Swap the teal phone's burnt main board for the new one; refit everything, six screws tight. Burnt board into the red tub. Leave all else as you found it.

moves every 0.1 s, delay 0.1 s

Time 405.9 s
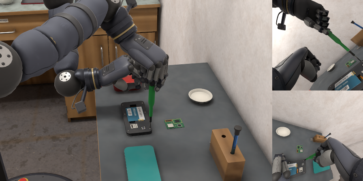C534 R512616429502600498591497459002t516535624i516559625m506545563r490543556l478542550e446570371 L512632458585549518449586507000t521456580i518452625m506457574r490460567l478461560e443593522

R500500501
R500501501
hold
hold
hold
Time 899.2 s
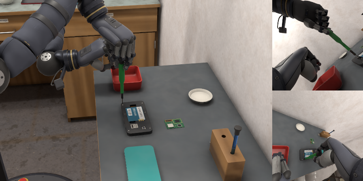C534 R493617456500600491590496456003t515534624i516559625m506545563r490543556l478542550e424598412 L494632485585549518449586507000t521456580i518452625m506457574r490460567l478461560e435595550

R500502500
R500502500
hold
hold
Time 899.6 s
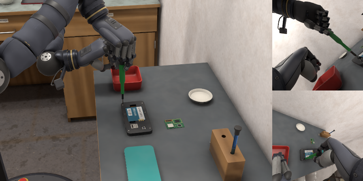C534 R494618456500600491590496456003t515534624i516559625m506545563r490543556l478542550e423598412 L494632485585549518449586507000t521456580i518452625m506457574r490460567l478461560e435595550

R500499500
R500497500
hold
R499500500
R499502500
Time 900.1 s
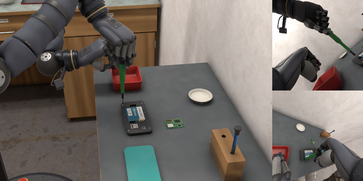C534 R494617456500600491590497456003t515534624i516559625m506545563r490543556l478542550e424598412 L494632485585549518449586507000t521456580i518452625m506457574r490460567l478461560e435595550

R500502499
R500502499
hold
hold
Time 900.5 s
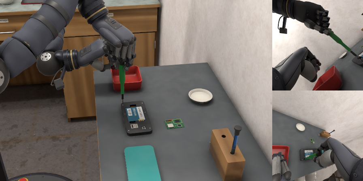C534 R494618456500600491590496456003t515534624i516559625m506545563r490543556l478542550e423598412 L494632485585549518449586507000t521456580i518452625m506457574r490460567l478461560e435595550

R500502500
hold
R500502500
R500503500500499500500
R499503500500493500500e501499489
R499503500500485500500t503518494
R500503499500477500500
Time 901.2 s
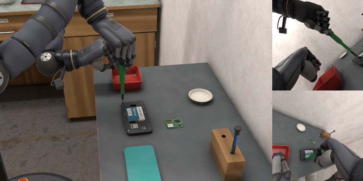C534 R493618456501600491592496462002t515534624i516559625m506545563r490543556l478542550e423597407 L494632485585549518449586507000t521456580i518452625m506457574r490460567l478461560e435595551

R500503500500470501500
R500503500500466501500
R500503500500465500500e505485457
R499503500500466500500
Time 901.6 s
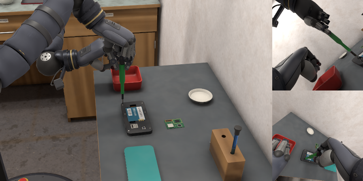C534 R494618456504600492600496498002t516534624i516559625m506545563r490543556l478542550e424595396 L494632485585549518449586507000t521456580i518452625m506457574r490460567l478461560e435595551

R499503500500466501500
R500503500500466501500
R500503499501467500500
R500503499501472500500
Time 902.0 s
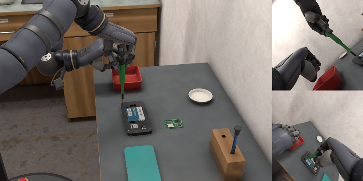C534 R494618456507600494589497546002t516534624i516559625m506545563r490543556l478542550e428587381 L494632485585549518449586507000t521456580i518452625m506457574r490460567l478461560e435595551

R500502499500480501500
R500502500500489501500
hold
hold
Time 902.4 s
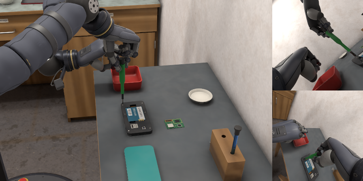C534 R494618456508600497571496570003t516534624i516559625m506545563r490543556l478542550e432580373 L494632485585549518449586507000t521456580i518452625m506457574r490460567l478461560e435595550

hold
R500503499500493500500
R500503499500485500500
R500503499500476500500
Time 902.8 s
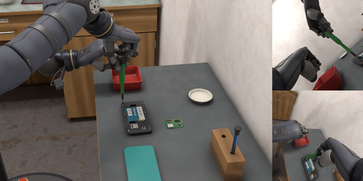C534 R494618457508600497568496574003t516534624i516559625m506545563r490543556l478542550e432580372 L494632485585549518449586507000t521456580i518452625m506457574r490460567l478461560e435595550

R500503499500470500500
R500503499500467501500
R500503499500466501500
R500503500500466500500
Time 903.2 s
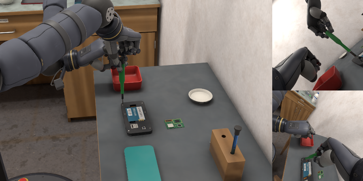C534 R493618457509600501527497596003t516534624i516559625m506545563r490543556l478542550e442569367 L494632485585549518449586507000t521456580i518452625m506457574r490460567l478461560e435595550

R500503500500466500500
R499503500500465501500
R499503499500466501500
R500502500500472501500
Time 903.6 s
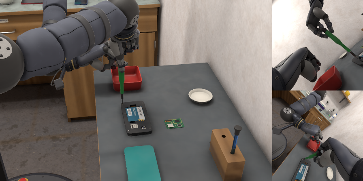C534 R493618457508600505484497599002t516534624i516559625m506545563r490543556l478542550e449566369 L494632485585549518449586507000t521456580i518452625m506457574r490460567l478461560e435595550

R500502500500480500500
R499502500500489500500
R499502499
hold
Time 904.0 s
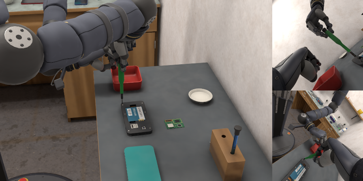C534 R493618457506600507455496589003t516534624i516559625m506545563r490543556l478542550e455565373 L494632485585549518449586507000t521456580i518452625m506457574r490460567l478461560e435595550

hold
R500501500
R500500500
R500498500t501518494
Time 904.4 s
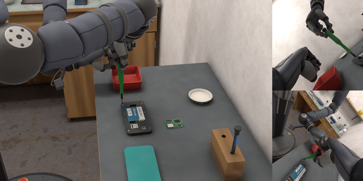C534 R493618457505600507455496589003t516534624i516559625m506545563r490543556l478542550e455565373 L494632485585549518449586507000t521456580i518452625m506457574r490460567l478461560e435595550

R500496499500502500500
R500496499501511500500
R499498499501524500500
R499500499501538500500
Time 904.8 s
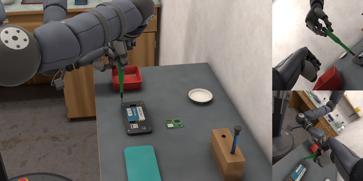C534 R493616457506600507465496594003t516534624i516559625m506545563r490543556l478542550e453565372 L494632485585549518449586507000t521456580i518452625m506457574r490460567l478461560e435595551

R499500500501547500500e462520488
R499500501501551500500e456532499
R500500501500552500500e459534509
R501499501499553499500
